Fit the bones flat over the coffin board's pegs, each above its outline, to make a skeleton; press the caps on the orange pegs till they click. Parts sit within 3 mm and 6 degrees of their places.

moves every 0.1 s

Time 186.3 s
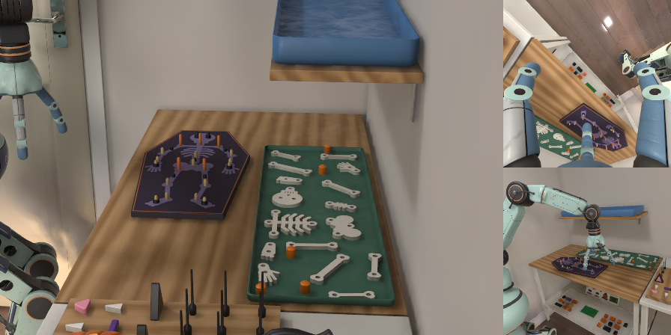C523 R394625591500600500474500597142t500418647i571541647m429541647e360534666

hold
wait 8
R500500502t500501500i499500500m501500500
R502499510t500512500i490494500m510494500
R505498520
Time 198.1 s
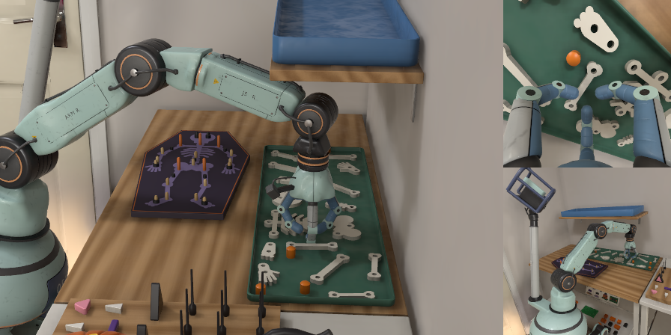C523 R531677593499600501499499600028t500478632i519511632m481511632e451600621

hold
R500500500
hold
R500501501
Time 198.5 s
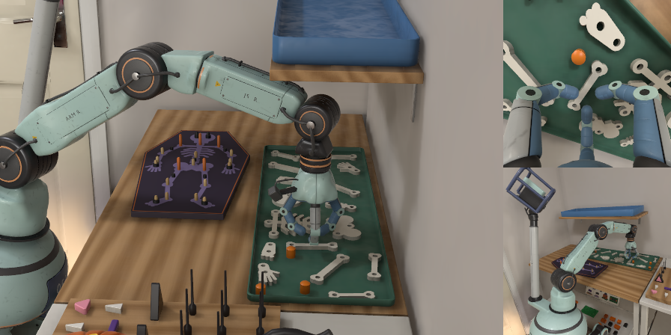C523 R531677593500600500499500600028t500478632i519511632m481511632e451600621

R500506501
R501511501
R501513501499501499500
R500512501
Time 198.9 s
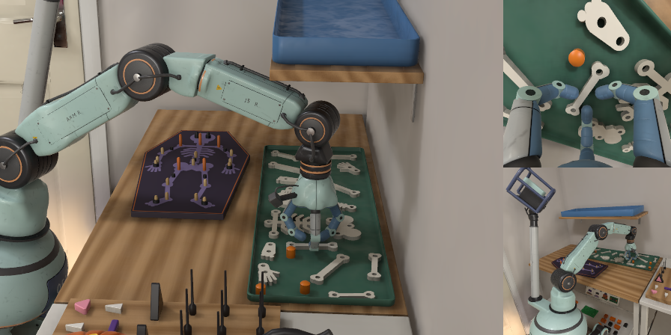C523 R532681593500600500500500600028t500478632i519511632m481511632e451601621

R500508500500500500500
R500506500
hold
hold
Rt500504501i496498501m504498501
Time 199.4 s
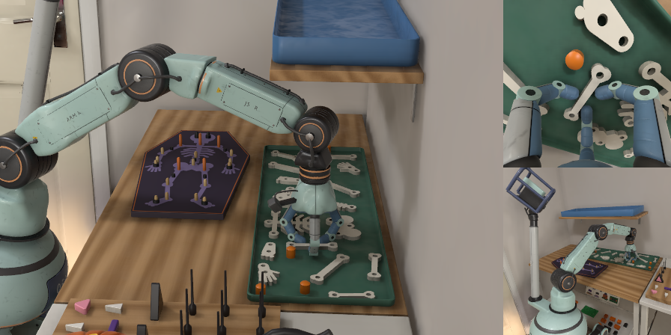C523 R532683593501600500500500600028t500478632i519510632m481510632e452601621

hold
hold
Rt500504500i496498500m504498500
Ri496498500m504498500
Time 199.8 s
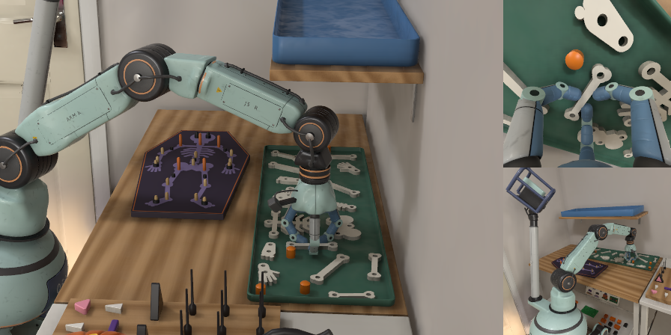C523 R532683593501600500500500600019t500482632i515508632m485508632e452601621

Rt500501500i496498500m504498500
Rt500498500i501500500m504498500
Rt500501499i499499499m501499499
hold
Rm499500500
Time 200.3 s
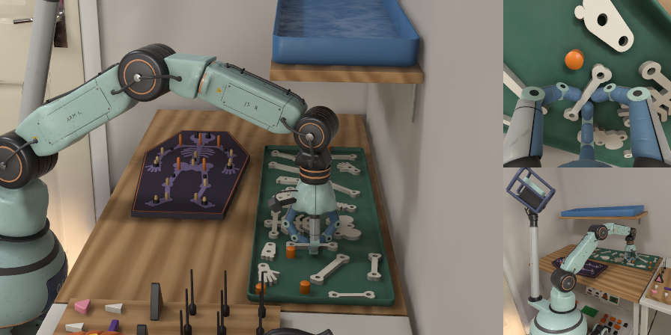C523 R532684593501600500500500600014t500483632i512508632m488507632e452601621

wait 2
R500498500
R500492500
R499485501500499500500m500499500
R495482504500497500500
